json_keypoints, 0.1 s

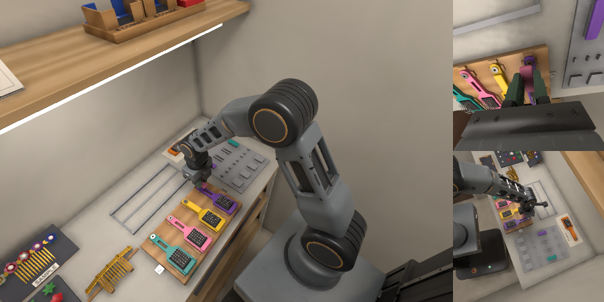R 489 47 93, 1 0 -100, 14 -99 0, 20. Base. Camera 89 321 759, 47 -49 -73, -71 -70 1
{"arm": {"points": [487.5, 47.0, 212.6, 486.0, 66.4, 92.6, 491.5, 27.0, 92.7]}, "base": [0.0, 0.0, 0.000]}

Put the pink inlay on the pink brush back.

{"arm": {"points": [468.4, 95.4, 212.5, 467.7, 105.9, 92.6, 470.6, 86.1, 92.5]}}
